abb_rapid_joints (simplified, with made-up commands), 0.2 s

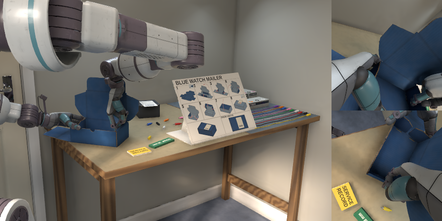R joints 89 40 -95 94 69 -83 -19, 656 -228 88, -8 -71 -70, 23 67 -71, 0, tips 44 96 117, 39 129 152, 7 50 80. L joints 61 44 -83 95 7 -4 141, 674 -17 55, -2 -95 -30, -98 -5 21, 119, tips 23 34 140, 30 -150 140, 6 -149 142. Torso joints 540. Base. Camera -805 -580 557, 96 13 -26, 14 -99 1
T_ROB_R: MoveAbsJ [88.8,39.9,-94.8,94.3,68.8,-82.9,-18.9], v10, fine, tool0;
T_ROB_R: g_MoveTo 0.0;
T_ROB_R: Set_thumb [44.3,95.7,117.1];
T_ROB_R: Set_index [38.6,128.7,151.9];
T_ROB_R: Set_middle [7.4,49.7,80.1];
T_ROB_L: MoveAbsJ [61.0,43.6,-83.1,95.5,6.5,-4.5,140.7], v10, fine, tool0;
T_ROB_L: g_MoveTo 119.0;
T_ROB_L: Set_thumb [22.7,33.6,140.3];
T_ROB_L: Set_index [30.0,-149.5,140.4];
T_ROB_L: Set_middle [5.9,-149.2,142.0];
Set_torso [540.2];
Set_base [0.0,0.0,0.0];

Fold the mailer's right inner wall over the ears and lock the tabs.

T_ROB_R: MoveAbsJ [89.3,39.5,-95.8,93.6,67.2,-84.4,-18.4], v50, fine, tool0;
T_ROB_R: Set_thumb [43.8,95.8,117.5];
T_ROB_R: Set_index [34.7,114.5,154.8];
T_ROB_R: Set_middle [7.4,49.7,80.0];
T_ROB_L: MoveAbsJ [56.0,42.3,-77.4,93.1,2.8,-0.4,138.5], v150, fine, tool0;
T_ROB_L: Set_thumb [1.6,30.0,139.1];
T_ROB_L: Set_index [30.0,-149.4,140.5];
T_ROB_L: Set_middle [5.9,-149.2,141.9];
Set_torso [538.6];
